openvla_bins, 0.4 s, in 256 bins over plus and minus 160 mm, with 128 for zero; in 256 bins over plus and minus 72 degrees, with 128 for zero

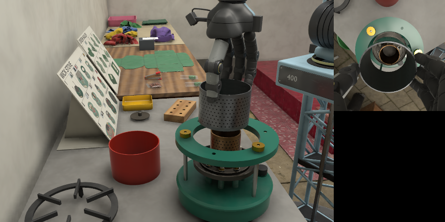R 135 -63 735, 1 92 40, 54 -34 77, 111, tips 0 -71 176, 30 57 178, 0 64 178, -30 56 178. Base. Camera 540, -3 -92 -39

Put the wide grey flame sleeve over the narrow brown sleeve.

131 138 131 128 128 128 161 128 128 128 128 128 128 128 128 128 128 128 128 128 128 128
